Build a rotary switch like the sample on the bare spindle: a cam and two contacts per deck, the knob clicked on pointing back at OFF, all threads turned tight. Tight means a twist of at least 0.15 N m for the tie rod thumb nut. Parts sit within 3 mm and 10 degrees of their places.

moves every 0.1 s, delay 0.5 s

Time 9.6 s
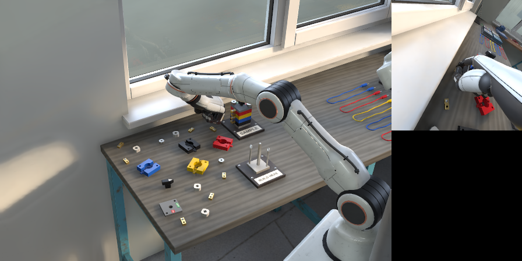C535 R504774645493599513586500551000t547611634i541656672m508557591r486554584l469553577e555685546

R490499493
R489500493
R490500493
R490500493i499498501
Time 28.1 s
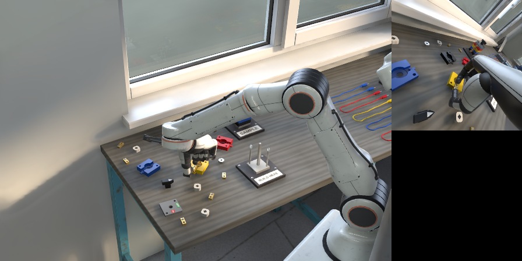C535 R495773578506600505540493591010t525543655i525585657m509564589r486561579l469560572e564656510

R503500499505501511500
R503500499505501511500
R502500499504501509500
R502502499503501507500
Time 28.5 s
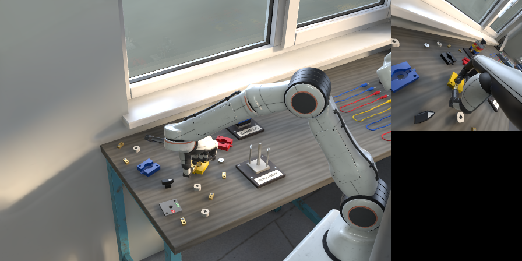C535 R494773579500600508541492591010t525543655i525585657m509564589r486561579l469560572e565655510

R502502500502500504500
R501499500500500500500
hold
hold
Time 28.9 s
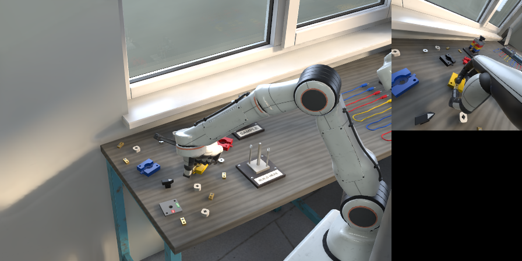C535 R494773579485598515544493590010t525543655i525585657m509564589r486561579l469560572e570652508

hold
hold
hold
Rt500509496i501492496
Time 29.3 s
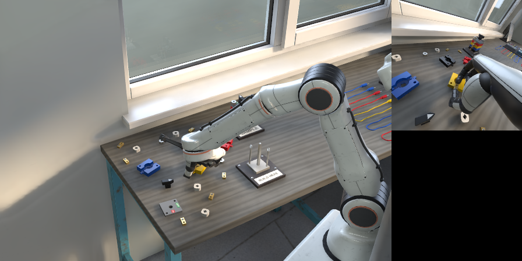C535 R494774579479596518545493589010t525543655i525585657m509564589r486561579l469560572e572651507

Rt500504499i501496499
Rt500499500i500501500
hold
Rt500498500i499502500
Rt500496500i499506500m500499503r500499502l500499502
Ri499506500m500499508l500500504
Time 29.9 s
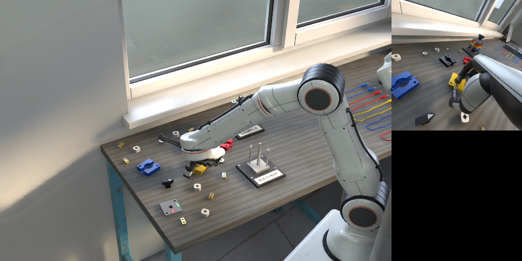C535 R494774579480596518545493589010t525543655i525585657m509564589r486561579l469560572e572651507

Rt500499499m500498510r500497508l500498505
Rt500501499m500499510r500498506l501497508
Rm500500507
Ri500500499m500500505r500500503l501500502
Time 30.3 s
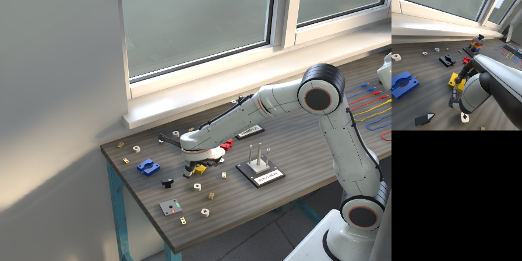C535 R494774579480596518545493589012t525542655i525586657m509564589r486561579l469560572e572651507

Rr500500503l501500502
Rr500500503l501500502
Rr500500503
Rr500500503l500499502
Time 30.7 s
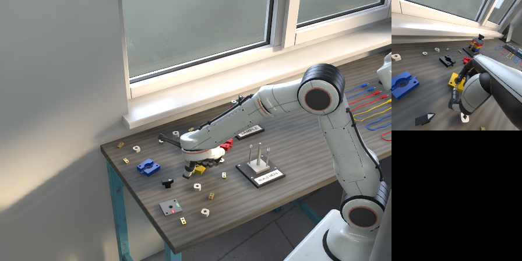C535 R494774579480596518545493589016t525540655i524592657m509561600r486558586l469557579e572651507

Rt500498500i500502500
R504496500500499500500t499496500i499504500r500499502
R507491499499498500500t499497500l501500500
R518486497498493498500i500502500
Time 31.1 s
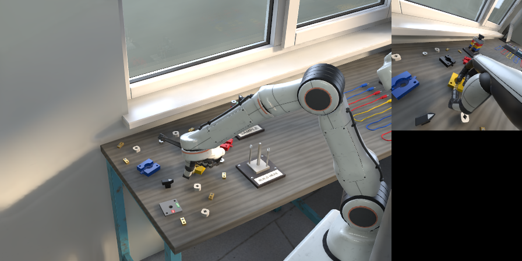C535 R494774579480596518545493589015t525540654i524592656m509561605r486558590l470556583e572651507

R529484495496488496500
R537489494495486495500
R540496494496485494500
R537503494496486494500
R529507495497488495500
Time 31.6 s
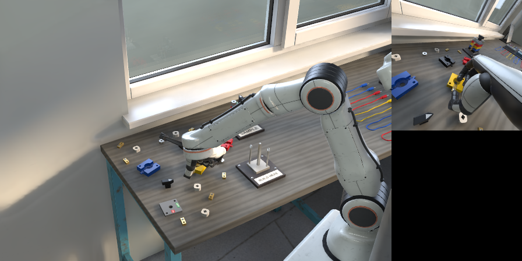C535 R495772579480597517543494590020t524537654i524596656m509561605r486557594l469555585e574650506

R522508496498491496500
R516506497499494497500
R509502498499497498500
R504501499
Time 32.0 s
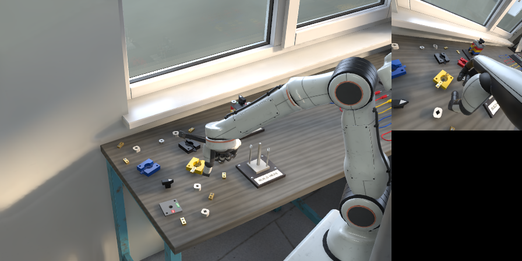C535 R510768576485599507524496597021t524537654i524596656m509561605r486557594l470555585e590644502

hold
R501500500
hold
hold
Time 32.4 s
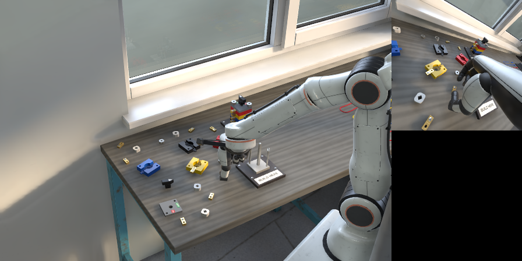C535 R520772573490599502509499600021t524537654i524596656m509561605r486557594l470555585e598643499

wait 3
R500502500
R499506500
R498510501
R498511501
R499508500
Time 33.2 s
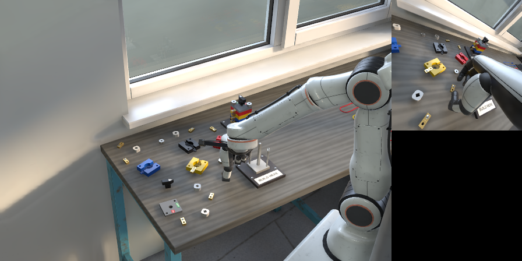C535 R521772573491600502508499600021t524537654i524596656m509561605r486557594l470555585e598642499

R500504500
R500501500
hold
hold
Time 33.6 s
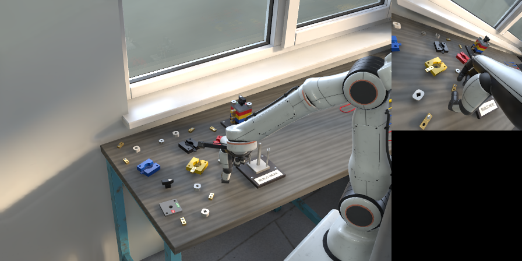C535 R520775573491600501508499600021t524537654i524596656m509561605r486557594l470555585e596643501

hold
R501500500
R501501500
R501502500
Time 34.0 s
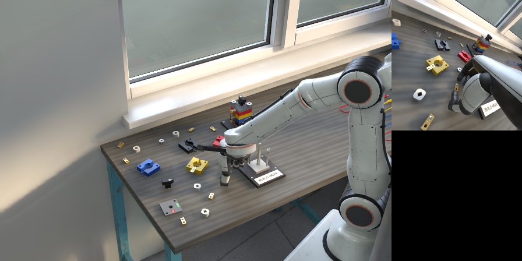C535 R520777573491600501508499600021t524537654i524596656m509561605r486557594l470555585e594643502

R501502500
R501502500
R500502500
R500502500
R501502500
R501502500
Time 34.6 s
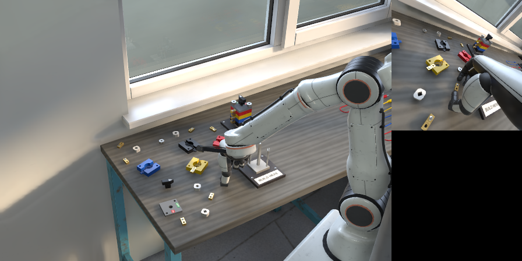C535 R520778573491600502508499600021t524537654i524596656m509561605r486557594l470555585e593643502

R501499500
hold
hold
hold
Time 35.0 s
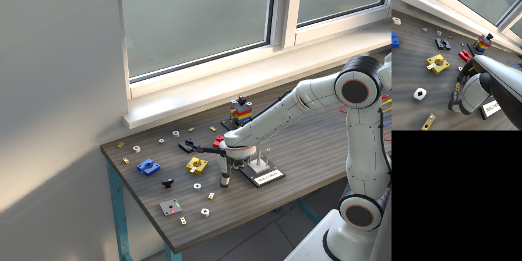C535 R520779573491600502508499600021t524537654i524596656m509561605r486557594l470555585e592644502

hold
hold
hold
hold
hold
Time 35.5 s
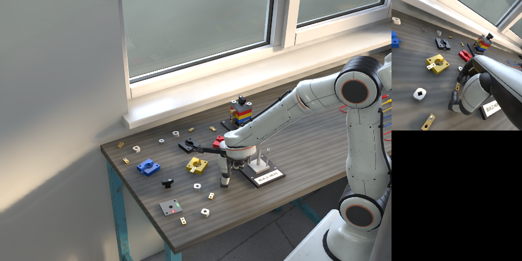C535 R520779573491600502508499600021t524537654i524596656m509561605r486557594l470555585e592644502

R501496500500499500500t500506500i500495500
R501494499501498500500
R501495499t501505500i501495500
R501498500500499500500i501495500
Ri500495500
Rt500501500i500495500
Rt500502500i501495500
Rt500503500i501495500
Rt500501499i500498499
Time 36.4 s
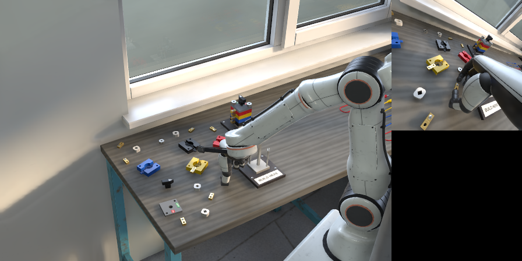C535 R520777573491600502507498600013t524543654i524592656m509561605r486557594l470555585e594643502

Rt500504498i500495497m500500497r500501497l500501497
Rt501508496i501492495m500500495r500500496l501500496
Rr500500496l501501496
R500499500t501511496i502491496m500500495r500500496l501501496
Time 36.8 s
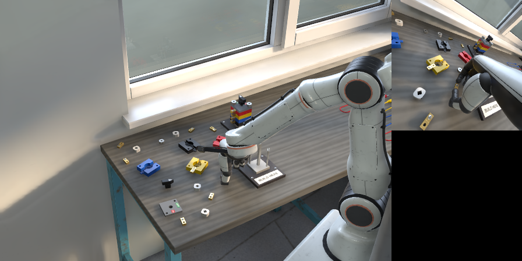C535 R520777573491600502506499600009t524544655i525587657m509561605r486557594l470555585e594643502

R499495501500501499500m500500496r500500496l501501496
R496491504500503498500m500500496r500501496
R486484513500508495500m500500496r499501496l500501497
R476480521499513491500m500500496r499501496l500501497
